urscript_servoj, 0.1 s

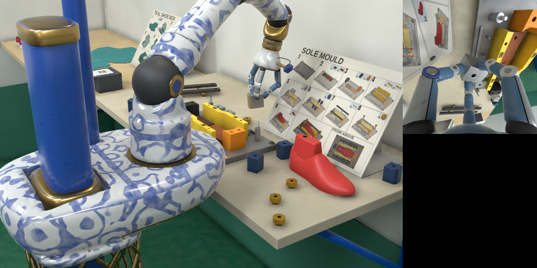R joints -22 54 6 65 5 70 -132, 546 275 953, -21 8 -97, -89 39 22, 29, tips 0 -18 143, 22 10 145, -23 10 145. Torso joints 592. Base. Camera -401 -962 1487, 47 79 -40, 86 -51 -1
servoj([-0.3901, 0.9406, 0.0994, 1.1305, 0.0913, 1.2271, -2.3096])
rq_move(203)
set_thumb([0.000, -0.018, 0.143])
set_index([0.022, 0.010, 0.145])
set_middle([-0.023, 0.010, 0.145])
set_torso([0.592])
set_base([0.000, 0.000, 0.0000])

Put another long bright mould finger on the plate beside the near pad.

servoj([-0.4367, 0.8639, 0.0586, 1.2509, 0.1117, 1.1504, -2.1239])
rq_move(231)
set_thumb([0.000, -0.015, 0.142])
set_index([-0.013, 0.006, 0.125])
set_middle([0.013, 0.005, 0.125])
set_base([0.000, 0.000, 0.0001])
